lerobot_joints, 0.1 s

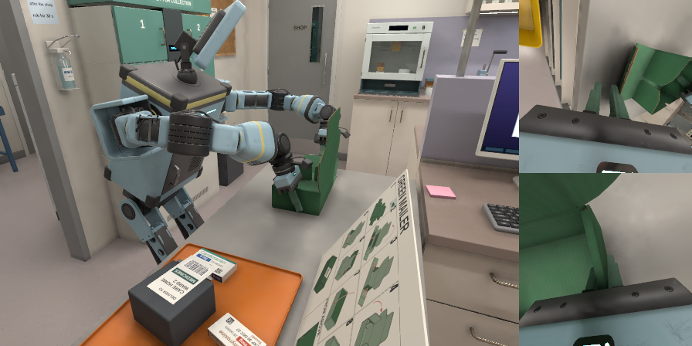R joints 125 27 -112 104 -110 67 -96, 557 -111 22, 40 -1 -91, -1 -100 0, 9. L joints 106 57 -87 86 118 -71 22, 543 273 37, -1 -57 -82, 0 -82 57, 16. Torso joints 428. Base. Camera 767 -943 506, -35 85 -40, 92 38 -1
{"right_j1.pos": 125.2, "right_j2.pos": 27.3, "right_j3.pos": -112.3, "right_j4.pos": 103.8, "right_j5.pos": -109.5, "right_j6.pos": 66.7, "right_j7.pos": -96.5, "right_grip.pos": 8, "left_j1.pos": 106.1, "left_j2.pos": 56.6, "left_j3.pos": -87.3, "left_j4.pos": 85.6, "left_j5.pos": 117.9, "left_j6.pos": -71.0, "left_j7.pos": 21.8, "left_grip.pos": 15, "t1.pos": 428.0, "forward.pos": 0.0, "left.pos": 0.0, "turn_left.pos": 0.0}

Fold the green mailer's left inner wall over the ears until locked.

{"right_j1.pos": 124.8, "right_j2.pos": 27.2, "right_j3.pos": -112.8, "right_j4.pos": 104.5, "right_j5.pos": -111.8, "right_j6.pos": 66.4, "right_j7.pos": -94.5, "right_grip.pos": 0, "left_j1.pos": 103.4, "left_j2.pos": 56.3, "left_j3.pos": -84.9, "left_j4.pos": 84.9, "left_j5.pos": 123.6, "left_j6.pos": -68.7, "left_j7.pos": 18.9, "left_grip.pos": 15, "t1.pos": 427.8, "forward.pos": 0.0, "left.pos": 0.1, "turn_left.pos": 0.0}
